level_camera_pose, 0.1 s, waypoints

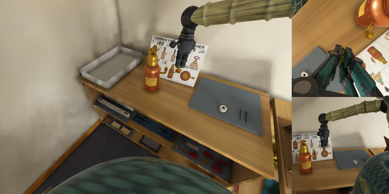R 197 397 613, 0 100 -1, -6 1 100, 8. Camera 657, 0 74 67, 100 0 0
R549599403500600499494501600008

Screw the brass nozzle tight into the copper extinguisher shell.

R539596410500600500478500598000
